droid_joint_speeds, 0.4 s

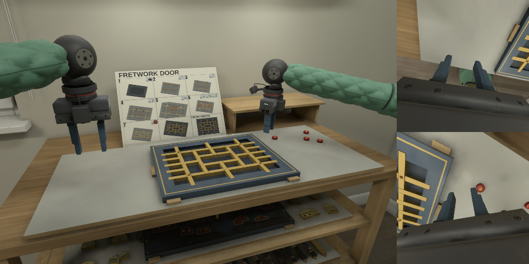R joints 87 46 -77 98 90 -100 15, 811 -245 71, 0 0 -100, 60 -80 0, 32. L joints 118 65 -104 118 105 -95 52, 645 351 156, 0 0 -100, -1 -100 0, 45. Torso joints 453. Base. Camera 65 253 416, 88 -26 -39, -29 -96 -1

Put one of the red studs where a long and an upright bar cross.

[0.01, 0.08, -0.08, -0.08, -0.01, 0.05, 0.12, 0.71, 0.02, 0.00, 0.01, -0.01, 0.02, -0.02, 0.00, 0.59, -0.014, 0.000, 0.000, 0.000]
